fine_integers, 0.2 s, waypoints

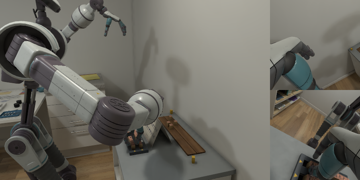R 451 -197 52, -1 2 -100, -100 8 2, 10, tips 21 36 153, 23 79 155, 9 54 83. L 480 462 584, 0 0 -100, -100 0 0, 119, tips 21 14 152, 30 -130 154, 6 -130 154. Base. Camera 278 -1092 619, 20 93 -30, 97 -22 -3
45093,-19695,5214,-21295,23072,369,1026,2099,3618,15265,2344,7932,15476,894,5437,8340,48021,46233,58368,22178,-22215,37,11900,2136,1352,15193,2992,-12959,15360,575,-13010,15448,0,0,0

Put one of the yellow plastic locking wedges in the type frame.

45507,-19994,6862,-20990,23344,370,1026,2126,3631,15246,2344,7942,15474,892,5444,8984,48016,46232,58365,22178,-22216,37,11900,2137,1352,15193,2992,-12959,15360,575,-13010,15448,-8,-17,0
